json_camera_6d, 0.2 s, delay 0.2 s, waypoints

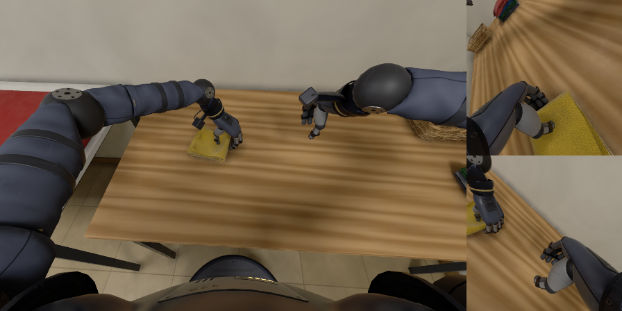R 208 -77 514, -1 57 82, -6 -82 57, 37, tips 15 21 125, 21 72 125, 4 72 126, -13 73 122, -28 75 109. L -30 -44 713, -19 53 82, -96 -27 -5, 40, tips 15 -19 124, 21 -74 126, 4 -74 126, -13 -75 122, -28 -76 109. Base. Head 0 55. Camera 584, 0 -57 -82
{"right": {"position": [0.208, -0.077, 0.514], "rotation": [-0.998, 0.044, -0.037, -0.058, -0.819, 0.571], "gripper": 0.037, "thumb": [0.015, 0.021, 0.125], "index": [0.021, 0.072, 0.125], "middle": [0.004, 0.072, 0.126], "ring": [-0.013, 0.073, 0.122], "little": [-0.028, 0.075, 0.109]}, "left": {"position": [-0.030, -0.044, 0.713], "rotation": [-0.195, 0.802, -0.564, -0.962, -0.270, -0.051], "gripper": 0.040, "thumb": [0.015, -0.019, 0.124], "index": [0.021, -0.074, 0.126], "middle": [0.004, -0.074, 0.126], "ring": [-0.013, -0.075, 0.122], "little": [-0.028, -0.076, 0.109]}, "base": [0.000, 0.000, 0.000], "head": [-0.002, 0.960]}

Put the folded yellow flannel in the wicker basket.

{"right": {"position": [0.208, -0.077, 0.514], "rotation": [-0.998, 0.053, -0.042, -0.068, -0.818, 0.572], "gripper": 0.037, "thumb": [0.015, 0.020, 0.125], "index": [0.021, 0.072, 0.125], "middle": [0.004, 0.072, 0.126], "ring": [-0.013, 0.074, 0.122], "little": [-0.027, 0.075, 0.109]}, "left": {"position": [-0.030, -0.043, 0.715], "rotation": [-0.195, 0.802, -0.564, -0.962, -0.270, -0.051], "gripper": 0.039, "thumb": [0.015, -0.020, 0.124], "index": [0.021, -0.074, 0.126], "middle": [0.004, -0.074, 0.126], "ring": [-0.013, -0.074, 0.122], "little": [-0.028, -0.077, 0.109]}, "base": [0.000, 0.000, -0.001], "head": [-0.002, 0.957]}
